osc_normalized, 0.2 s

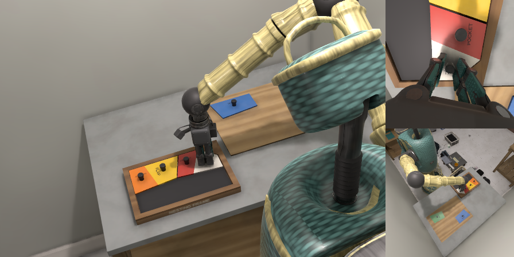R 677 54 49, 0 0 -100, 91 -42 0, 27. Camera -425 404 1129, 74 -22 -64, -39 -91 -14

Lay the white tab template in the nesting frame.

[0.002, -0.002, 0.002, 0.000, 0.000, 0.000, 0.41]
